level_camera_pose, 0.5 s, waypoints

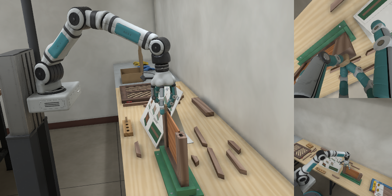R 49 396 1274, 3 100 -1, 99 -3 11, 13, tips 0 -13 145, 89 -29 145, 7 13 145, -7 13 146, -89 -29 145. Base. Camera 644, -2 27 96, 100 8 0
R512599569503600499599497511013t500500500i500500500m500500500r500500500l500500500 B500500500

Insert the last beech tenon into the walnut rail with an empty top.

R502594587522597493597479509039t500486501i519494488m509510501r491509500l481494488
